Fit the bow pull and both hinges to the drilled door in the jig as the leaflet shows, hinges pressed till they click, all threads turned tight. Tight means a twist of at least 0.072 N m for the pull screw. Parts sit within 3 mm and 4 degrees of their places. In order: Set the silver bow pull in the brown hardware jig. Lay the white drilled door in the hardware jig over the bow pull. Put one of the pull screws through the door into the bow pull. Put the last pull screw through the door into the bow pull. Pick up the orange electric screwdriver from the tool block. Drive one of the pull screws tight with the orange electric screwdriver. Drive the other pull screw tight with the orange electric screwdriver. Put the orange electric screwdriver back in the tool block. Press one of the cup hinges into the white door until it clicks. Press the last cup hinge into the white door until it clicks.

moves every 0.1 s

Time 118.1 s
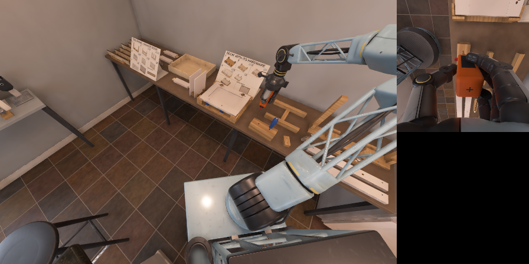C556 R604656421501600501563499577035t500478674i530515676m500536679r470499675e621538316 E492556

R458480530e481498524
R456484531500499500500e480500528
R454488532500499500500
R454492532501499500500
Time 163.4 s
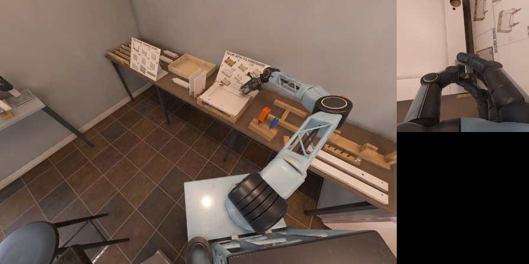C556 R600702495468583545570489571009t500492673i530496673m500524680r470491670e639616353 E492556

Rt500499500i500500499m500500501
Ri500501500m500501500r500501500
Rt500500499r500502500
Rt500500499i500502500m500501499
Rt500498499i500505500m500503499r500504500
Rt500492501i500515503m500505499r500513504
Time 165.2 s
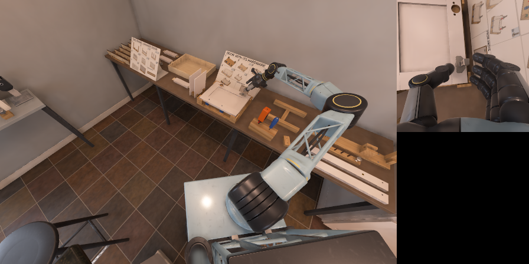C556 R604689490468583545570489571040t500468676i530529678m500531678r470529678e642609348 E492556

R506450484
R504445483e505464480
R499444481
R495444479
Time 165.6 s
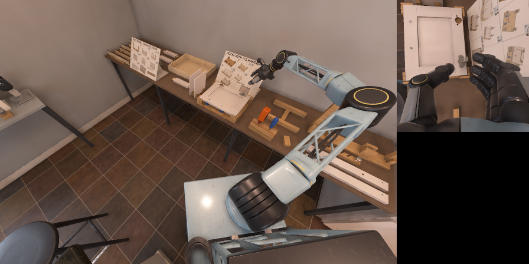C556 R604666482468583545570488571038t500468676i530529678m500529678r470529678e645594340 E492556

R492446478
R490451480
R489458482
R491471487
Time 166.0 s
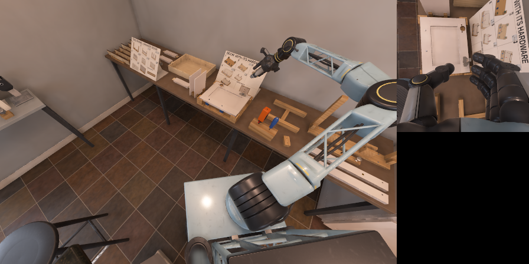C556 R600647474468583545570488571038t500468676i530529678m500529678r470529678e645582331 E492556

R495482492
R497492496
hold
hold
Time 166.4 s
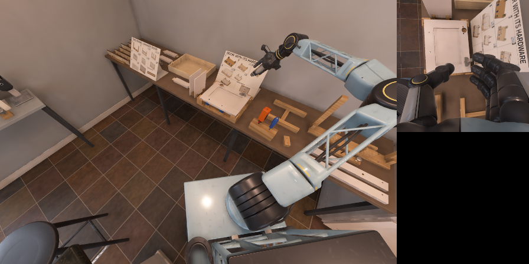C556 R599644473468583545570489571038t500468676i530529678m500529678r470529678e645579329 E492556

hold
hold
hold
R499501501500501499500
R498502502501501498500
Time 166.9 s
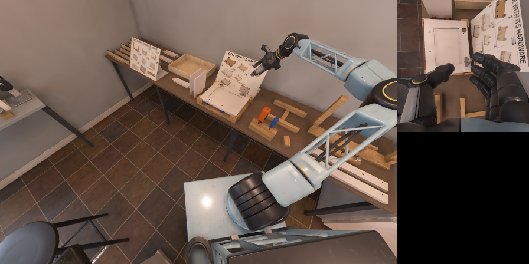C556 R599644473468583545570489570038t500468676i530529678m500529678r470529678e645579329 E492556

R496503503501501497500
R496505503501501496500
R495505504501502495500
R494505505502502494500
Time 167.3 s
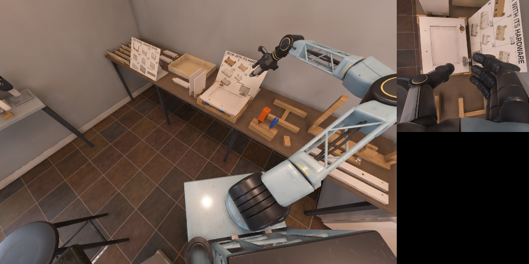C556 R598646474473584547570484569038t500468676i530529678m500529678r470529678e642576330 E492556

R492505506502502493500e491490506
R491506507503502492500e491491507
R490505507504501492500
R488504506505501492500
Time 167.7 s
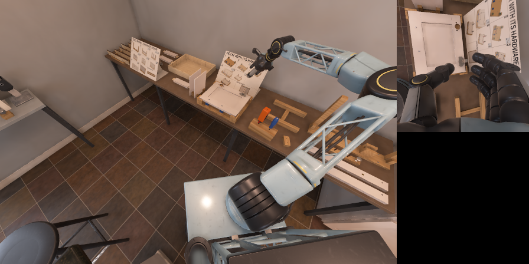C556 R594649477483585550570474567038t500468676i530529678m500529678r470529678e638572333 E492556

R486503507505501491500e484484507
R483503508506500491500e483484508
R482502508507500492500e482483507
R479501506508499492500e481481507
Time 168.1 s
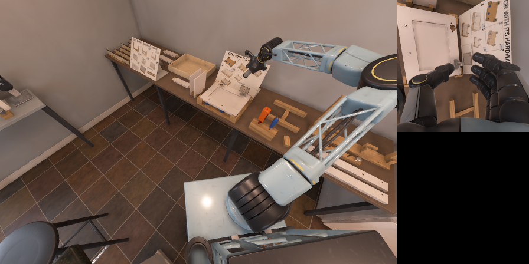C556 R588650481494582557566460564038t500468676i530529678m500529678r470529678e632565336 E492556

R476501506508498492500e480481507
R474501507508497493500e478480508
R473501506509496495500e476480507
R470500505509495497500e475480506
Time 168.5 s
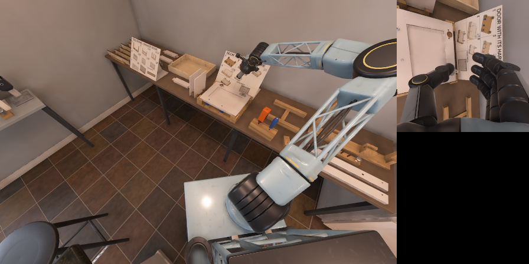C556 R578651484499575566559447561038t500468676i530529678m500529678r470529678e623557340 E492556

R469502506509494498500e473480507
R471503507508494501500e472481509
R475505508506494504500e473483509
R481505508505494507500e474486509
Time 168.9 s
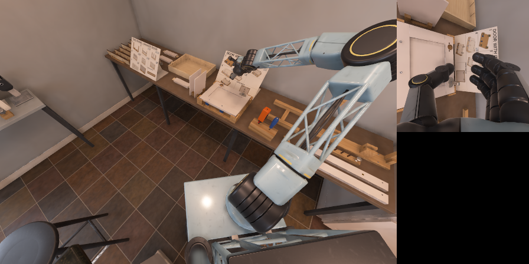C556 R566652487492567574555441559038t500468676i530529678m500529678r470529678e612550343 E492556

R487506509503495508500e474488509
R492505509501496509500e475490508
R496503508499496510500e477491508
R499502505498496510500e478492507
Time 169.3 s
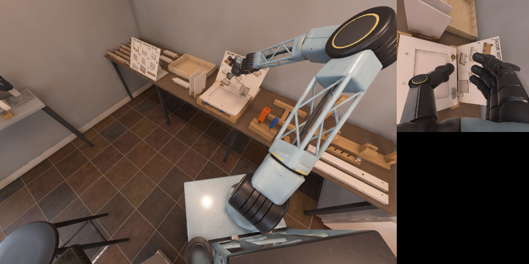C556 R562654491479564574558447562038t500468676i530529678m500529678r470529678e601545347 E492556

R501500503497497509500e478492506
R502500500495497508500
R504497499494497508500e477491505
R506495497493497507500e480492504
